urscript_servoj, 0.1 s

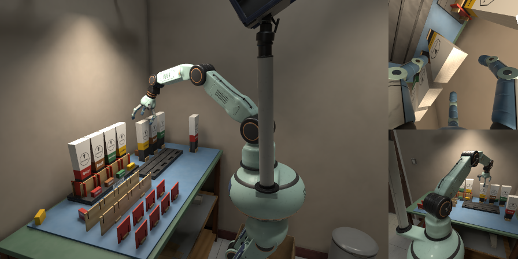R joints 23 45 56 15 51 -30, 699 -243 294, 43 1 -90, 90 2 43, 108, tips 0 -62 147, 54 31 147, -54 31 147. Torso joints 303. Base. Camera -99 1122 693, 31 -91 -29, -95 -32 1
servoj([0.3932, 0.7803, 0.9813, 0.2637, 0.8911, -0.5261])
rq_move(61)
set_thumb([0.000, -0.062, 0.147])
set_index([0.054, 0.031, 0.147])
set_middle([-0.054, 0.031, 0.147])
set_torso([0.303])
set_base([0.000, 0.000, 0.0000])

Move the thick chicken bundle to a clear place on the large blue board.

servoj([0.3887, 0.8041, 0.9673, 0.2618, 0.8625, -0.5106])
set_base([0.000, 0.000, -0.0002])
